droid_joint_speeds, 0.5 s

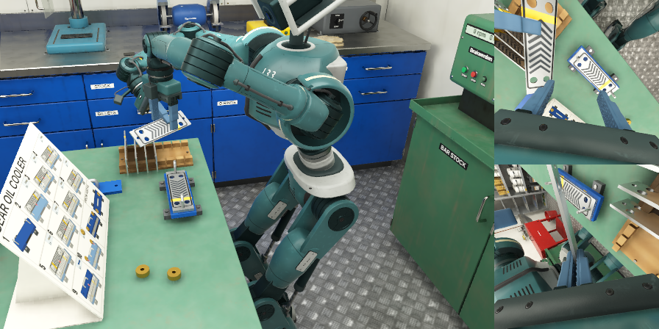R joints 92 55 -99 99 -34 78 -1, 374 -138 152, -47 67 -57, 33 -47 -82, 3. L joints 122 11 -105 97 -60 80 -70, 389 -18 213, 0 0 -100, -52 85 0, 72. Torso joints 379. Base. Camera 457 1102 750, -22 -82 -52, -97 25 2

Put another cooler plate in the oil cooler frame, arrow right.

[-0.50, 0.28, 0.11, 0.38, 0.65, -0.89, -0.31, 1.00, -0.14, -0.16, 0.11, -0.21, -0.09, 0.10, -0.71, 0.34, -0.001, 0.000, 0.000, 0.000]
